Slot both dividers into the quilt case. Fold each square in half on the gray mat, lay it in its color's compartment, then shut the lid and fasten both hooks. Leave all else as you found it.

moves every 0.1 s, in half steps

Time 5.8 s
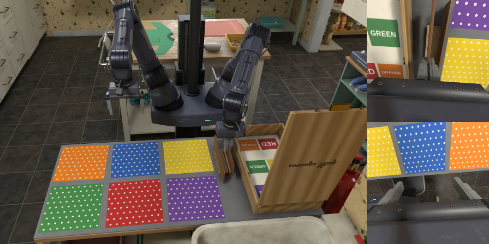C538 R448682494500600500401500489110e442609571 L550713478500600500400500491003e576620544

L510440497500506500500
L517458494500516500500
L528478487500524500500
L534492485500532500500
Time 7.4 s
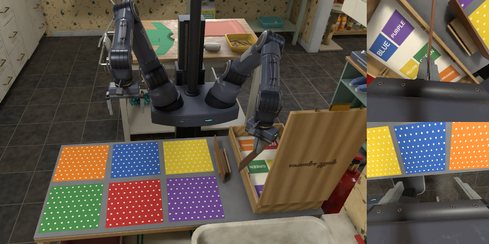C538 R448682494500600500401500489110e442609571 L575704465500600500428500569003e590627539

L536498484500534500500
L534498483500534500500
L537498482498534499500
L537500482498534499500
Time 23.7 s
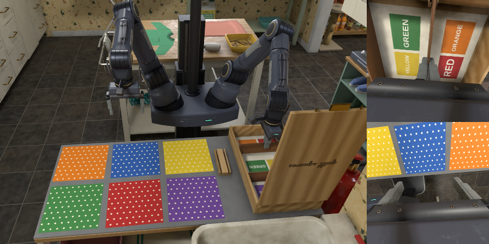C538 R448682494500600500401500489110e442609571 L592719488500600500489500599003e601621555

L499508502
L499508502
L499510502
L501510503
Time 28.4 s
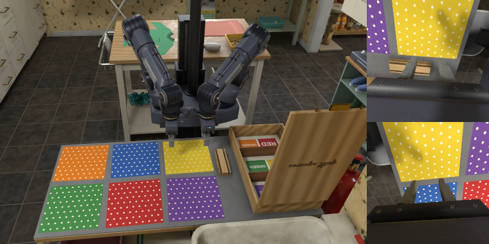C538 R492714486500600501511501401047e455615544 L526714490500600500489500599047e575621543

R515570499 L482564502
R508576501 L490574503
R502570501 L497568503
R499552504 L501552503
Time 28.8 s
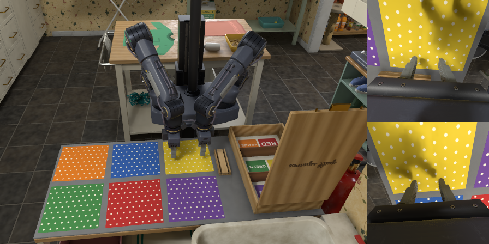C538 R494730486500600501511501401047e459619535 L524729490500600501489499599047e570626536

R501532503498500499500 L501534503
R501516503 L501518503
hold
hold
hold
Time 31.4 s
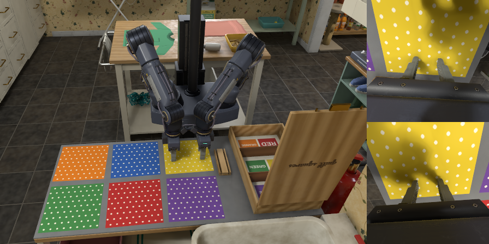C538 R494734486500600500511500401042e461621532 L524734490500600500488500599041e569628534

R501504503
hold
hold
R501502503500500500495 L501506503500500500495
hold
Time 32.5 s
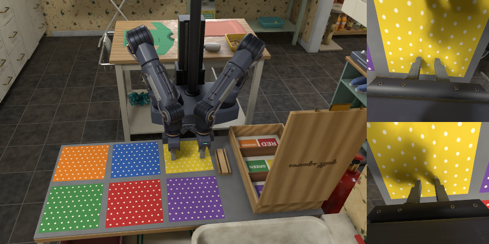C538 R494734486500600500511500401028e461621532 L524734490500600500488500599029e569628534

R499504502500500500496 L501504503500500500495
hold
hold
hold
R499502502500500500494 L499506502500500500495
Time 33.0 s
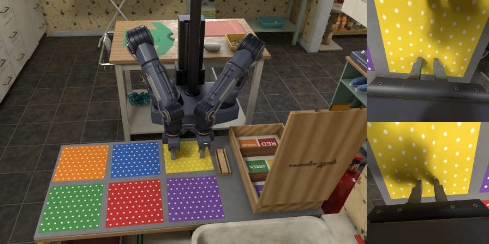C538 R494734486500600500511500401025e461621532 L524734490500600500488500599024e569628534

hold
R501504503
L501504503
R499504502500500500496 L501504503500500500495
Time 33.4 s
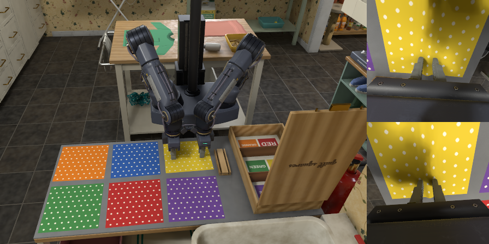C538 R494734486500600500512500401016e461621532 L524734490500600500488500599015e569628534

hold
hold
L499506502
R499502502500500500492 L499506502500502500492
R499504502500500500492 L499504502500502500492
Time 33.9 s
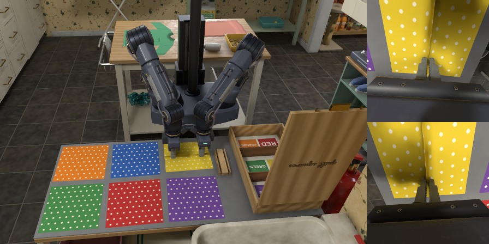C538 R494734486500600500512500401006e460621532 L524734490500600500489500599005e569628534

R499504502500500500495 L501504503500500500495
hold
L501506503
hold
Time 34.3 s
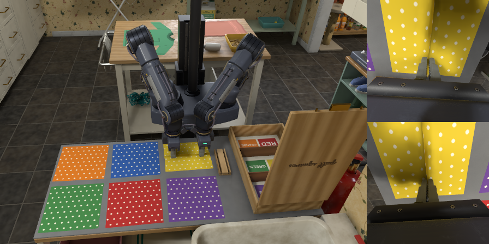C538 R494734486500600500512500401002e460621532 L524734490500600500489500599002e569628534

hold
L501504503
hold
hold
L501506503
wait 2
R499498502 L501500503
R499490502 L501492503
R501478503 L501480503
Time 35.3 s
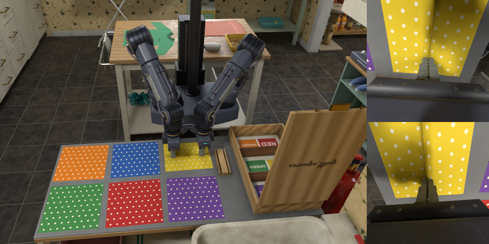C538 R494734486500600500512500401002e460621533 L525734490500600500489500599002e569628534

R501470503 L499470502
R501466498 L501464498
R503464493 L501462492
R502462488 L502462488
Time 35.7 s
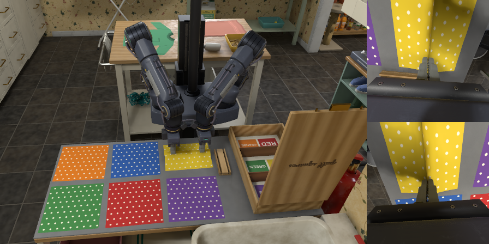C538 R494727485500600500512500401002e459619536 L525727489500600500489500599002e571626537

R504464484 L502464484
R503466482 L502466484
R503466482 L503468482
R503466482 L503468480
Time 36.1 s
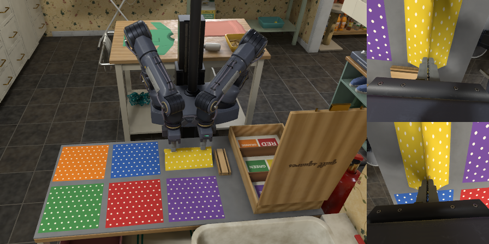C538 R494719482500600500512500401002e458618537 L525720485500600500489500599002e571625537

R503468482 L503468480
R503470482 L503470482
R502472484 L501472485
R502478488 L502478490
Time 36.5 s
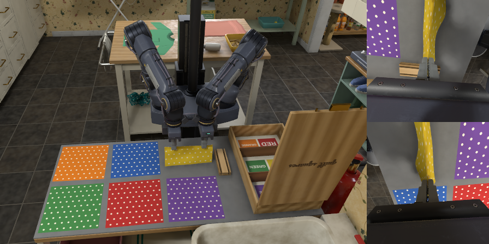C538 R495713477500600500512500401002e458618537 L525713481500600500489500599002e572625537

R503486493 L503486493
hold
L500498500
R499498502
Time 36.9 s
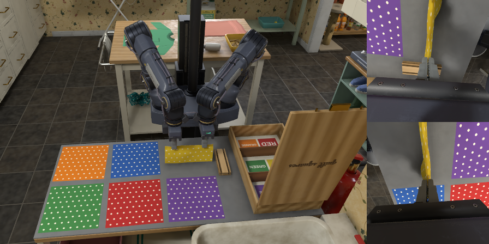C538 R495711476500600500512500401002e459618537 L526712480500600500489500599002e572625537

hold
hold
hold
hold
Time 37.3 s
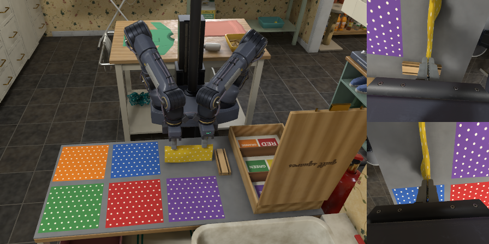C538 R495711476500600500512500401002e458618537 L526712480500600500489500599002e571625537

L501498503
hold
hold
hold
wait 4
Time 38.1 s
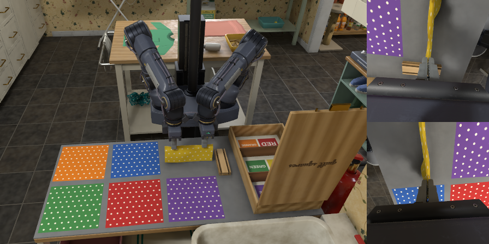C538 R495711476500600500512500401002e458618537 L526711480500600500489500599002e572625537

R500500506 L500500506
R499500513 L499500513
R498502521 L498502521
R498504527 L498504527
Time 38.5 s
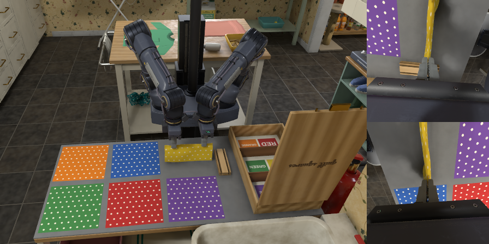C538 R495712479500600500511500401002e458617538 L525712482500600500489500599002e572624538

R496508533 L498508533
R496510533 L498510533
R498514533 L498514533
R498514533 L497514531
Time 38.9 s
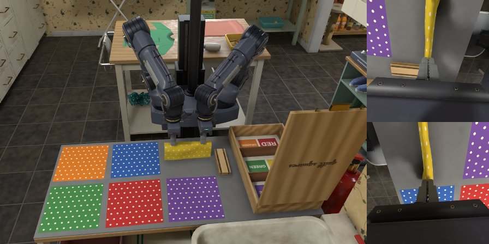C538 R494715485500600500511500401002e456616541 L525715489500600500489500599002e573622541

R497516531 L497516531
R497518531 L497518531
R497520529 L499520532
R498520527 L497520529
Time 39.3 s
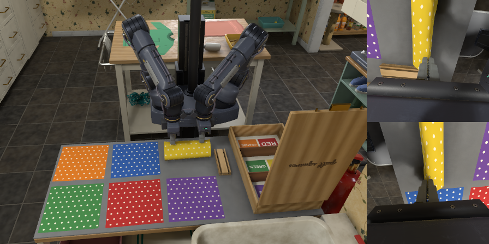C538 R493719491500600500511500401002e456615543 L524719495500600500489500599002e573621543

R498520527 L499522525
R498522527 L499522525
R499524525 L497524525
R498526523 L498526523
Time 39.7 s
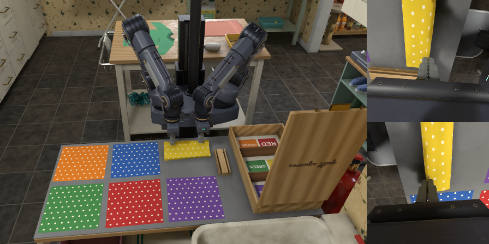C538 R493724497500600500512500401002e455615544 L523724500500600500489500599002e572621543

R498528521 L498528521
R497528518 L499528519
R499528515 L499528515
R499526513 L499526513
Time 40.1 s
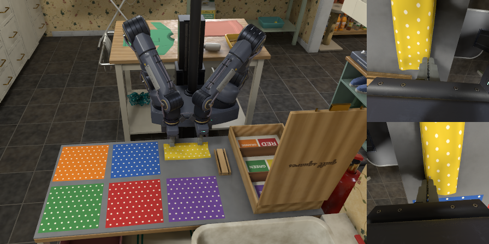C538 R492729499500600500512500401002e456615542 L523730503500600500489500599002e570622542

R501520509 L499520508
R500512504 L500512504
L501506503
hold
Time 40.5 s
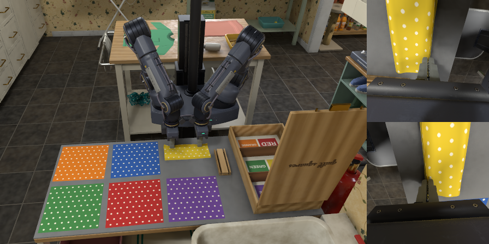C538 R492733500500600500512500401002e457616540 L523733504500600500489500599002e569623540

R501500503
hold
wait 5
R499498502500500500520 L501498503500500500520
hold
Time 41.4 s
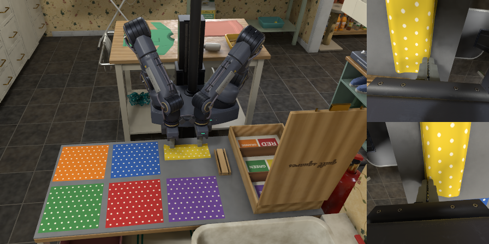C538 R492733500500600500512500401002e457616540 L523733504500600500489500599002e569623540

hold
hold
hold
hold
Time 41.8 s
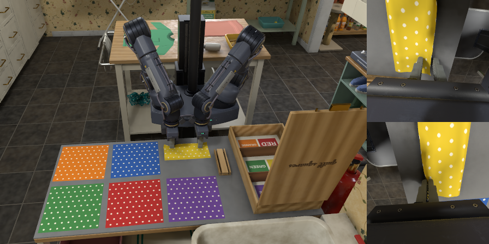C538 R492733500500600500512500401002e457616540 L523733504500600500489500599022e569623540

hold
hold
R501498503500500500525 L499500502500500500525
hold
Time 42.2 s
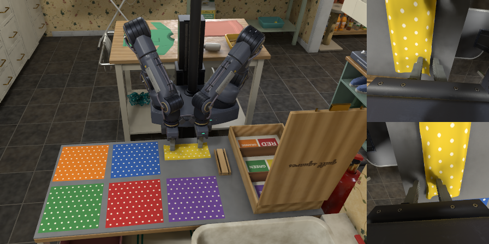C538 R492733501500600500512500401043e457616540 L523733504500600500489500599022e569623540

hold
hold
hold
hold
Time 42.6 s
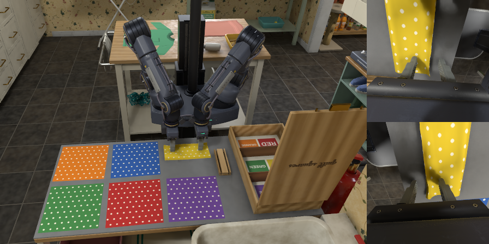C538 R492733501500600500512500401047e457616540 L523733504500600500489500599047e569623540

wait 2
R502496501 L501494503
R502490501 L501490503
R501482503 L501484503
R499478502 L499478502
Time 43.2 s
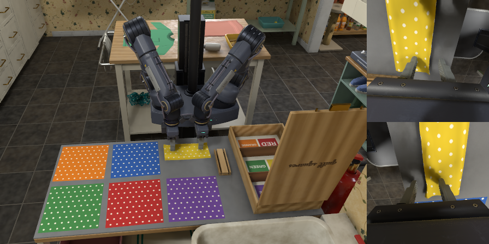C538 R492731501500600500511500401047e457616542 L523731504500600500489500599047e570622541

R499482502 L500480500
R501488503 L502486501
R502494501
hold
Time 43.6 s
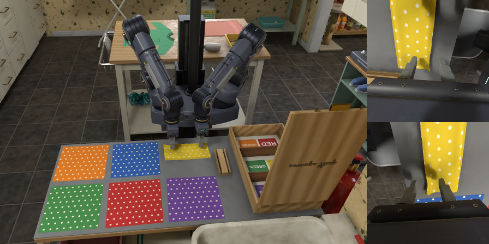C538 R492728500500600500512500401047e456615543 L523728504500600500489500599047e571621543

R499498502
hold
hold
R501502503 L499502502
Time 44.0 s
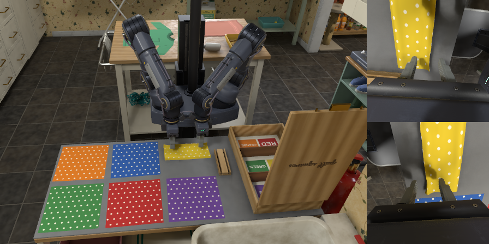C538 R492728500500600500512500401047e456615543 L523728504500600500489500599047e571621543

R501506503500500500497 L499506502500500500497
R501512503 L499510504
R500514504 L500512504500500500496
R500516504 L500516504
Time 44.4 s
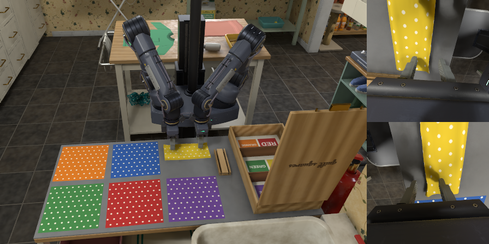C538 R492731501500600500511500401047e456615542 L523731504500600500489500599047e570622542

R499514504 L500516504
R499512504 L500512504
R500508504 L501506503
L501502503
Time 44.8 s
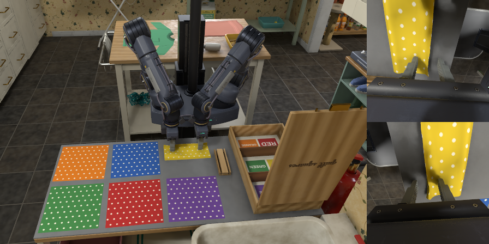C538 R492733501500600500512500401044e457616540 L523733505500600500489500599043e569623540

hold
R499498502500500500497
R499498502500500500497
hold
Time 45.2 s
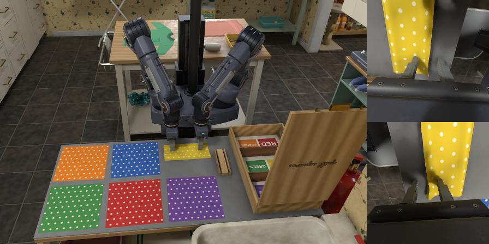C538 R492734501500600500512500401041e457616540 L523734505500600500489500599043e569623540

hold
hold
R502498501500500500490 L499498502500500500488
hold
hold
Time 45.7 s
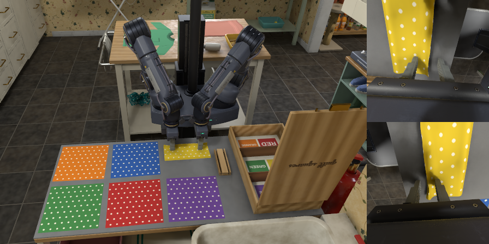C538 R492733501500600501512501401031e457616540 L523733505500600500489500599043e569623540

L502500501
hold
hold
R501500503499500502489 L501498503500500500489
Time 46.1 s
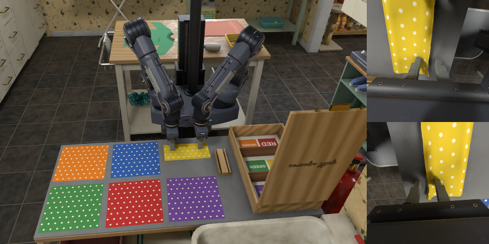C538 R492733501500600501512501401031e457616540 L523734504500600500489500599024e569623540

hold
hold
R499498502
R499498502498500499491 L499500502500500500491
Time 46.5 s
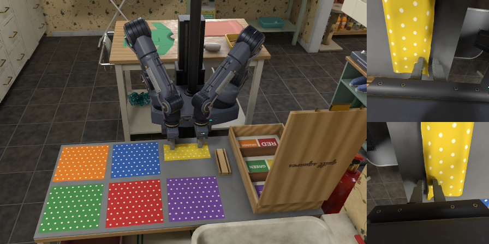C538 R492734501500600500512500401013e458616540 L523734505500600501489499599013e569623540

hold
R501498503500500500500
hold
hold
R499500502500500500489 L501498503497500501489
